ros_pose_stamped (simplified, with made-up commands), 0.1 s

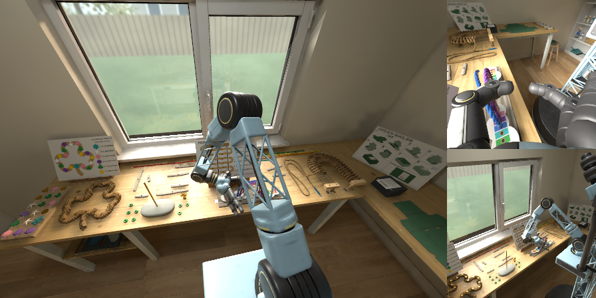R 479 -21 175, -38 -85 -35, -91 42 -3, 27, tips 0 -26 158, 30 125 157, 0 24 160, -30 125 157. Base. Camera 23 188 906, 75 -14 -65, -19 -98 0
pose: {position: {x: 0.4789, y: -0.0210, z: 0.1746}, orientation: {x: 0.434, y: -0.697, z: 0.318, w: 0.474}}
gripper: {position: 0.0271}
thumb: {thumb_x: 0.0000, thumb_y: -0.0263, thumb_z: 0.1579}
index: {index_x: 0.0303, index_y: 0.1249, index_z: 0.1568}
middle: {middle_x: 0.0000, middle_y: 0.0241, middle_z: 0.1601}
ring: {ring_x: -0.0303, ring_y: 0.1249, ring_z: 0.1566}
base: {forward: 0.0000, left: 0.0000, turn_left: 0.000}

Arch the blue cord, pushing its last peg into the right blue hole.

pose: {position: {x: 0.4665, y: -0.0525, z: 0.2039}, orientation: {x: 0.332, y: -0.788, z: 0.221, w: 0.470}}
gripper: {position: 0.0267}
thumb: {thumb_x: 0.0000, thumb_y: -0.0268, thumb_z: 0.1581}
index: {index_x: 0.0303, index_y: 0.1253, index_z: 0.1567}
middle: {middle_x: 0.0000, middle_y: 0.0237, middle_z: 0.1598}
ring: {ring_x: -0.0303, ring_y: 0.1251, ring_z: 0.1564}
base: {forward: -0.0001, left: 0.0000, turn_left: 0.000}
